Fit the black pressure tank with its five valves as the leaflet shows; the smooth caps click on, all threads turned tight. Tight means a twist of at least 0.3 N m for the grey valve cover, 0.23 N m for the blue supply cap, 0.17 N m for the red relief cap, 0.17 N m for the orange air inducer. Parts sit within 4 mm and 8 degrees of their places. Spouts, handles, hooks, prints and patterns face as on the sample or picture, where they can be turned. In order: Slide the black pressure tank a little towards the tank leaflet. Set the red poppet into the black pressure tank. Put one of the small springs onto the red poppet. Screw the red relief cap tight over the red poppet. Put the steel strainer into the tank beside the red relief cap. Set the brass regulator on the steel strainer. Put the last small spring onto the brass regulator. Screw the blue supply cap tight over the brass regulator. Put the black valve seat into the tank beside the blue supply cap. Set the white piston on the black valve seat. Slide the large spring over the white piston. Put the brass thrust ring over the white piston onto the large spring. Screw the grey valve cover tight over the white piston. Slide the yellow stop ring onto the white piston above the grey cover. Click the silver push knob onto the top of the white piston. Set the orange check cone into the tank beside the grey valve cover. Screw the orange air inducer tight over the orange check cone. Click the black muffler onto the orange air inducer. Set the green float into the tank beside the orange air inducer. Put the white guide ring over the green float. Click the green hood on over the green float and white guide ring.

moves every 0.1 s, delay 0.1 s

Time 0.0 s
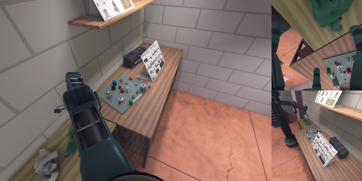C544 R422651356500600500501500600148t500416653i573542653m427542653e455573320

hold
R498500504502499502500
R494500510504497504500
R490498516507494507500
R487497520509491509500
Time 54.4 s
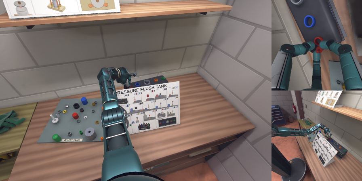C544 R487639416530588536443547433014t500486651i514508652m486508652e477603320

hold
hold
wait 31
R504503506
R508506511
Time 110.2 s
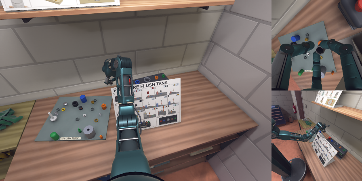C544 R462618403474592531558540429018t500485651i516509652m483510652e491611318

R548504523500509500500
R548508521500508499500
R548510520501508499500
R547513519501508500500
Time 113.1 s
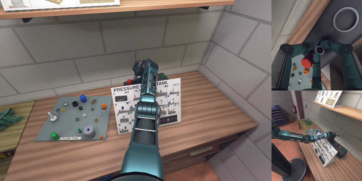C544 R503635425483592537539540417018t500485651i516509652m483510652e510598325

R501508500
hold
hold
R500496500
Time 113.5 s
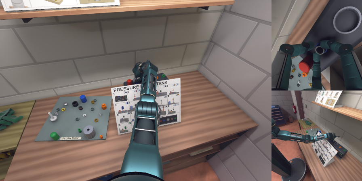C544 R503637426483591537539541417018t500485651i516509652m484509652e510598325

R500489499
R502486496
R505489491
R506492488
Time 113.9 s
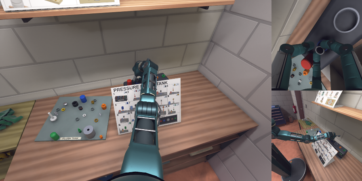C544 R503634425483591537539541417018t500485651i516509652m484509652e510599324

R506493488
R504496493
hold
hold
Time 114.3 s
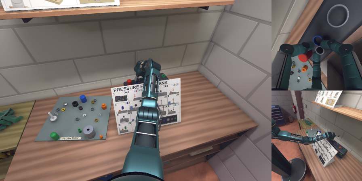C544 R505631421483591537539541417018t500485651i516509652m484509652e511603322

hold
R500499500
hold
R500498500
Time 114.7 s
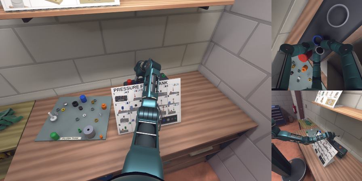C544 R505631421483591537539541417018t500485651i516509652m484509652e511603322

hold
hold
hold
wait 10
R496503507
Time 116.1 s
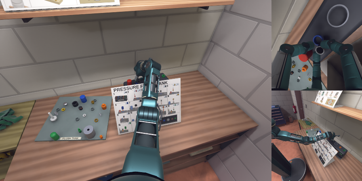C544 R505631421483591537539541417018t500485651i516509652m484509652e511603322

R492507514
R493510513
R496511507
R499512503
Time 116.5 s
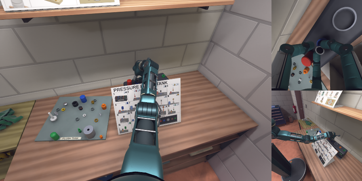C544 R503633425483592537539540417018t500485651i516509652m484509652e510598325

R500512501
R500508500
hold
hold
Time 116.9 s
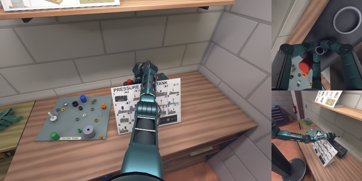C544 R503637426483591537539541417018t500485651i516509652m484509652e510598325

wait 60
Rt500499500i495497498m505497498
Rt500495501i499499499m501500499
Rt500491501i504503500m496503500
R500502500500501501500t500490502i507504501m494504501
Ri507504501m493504501
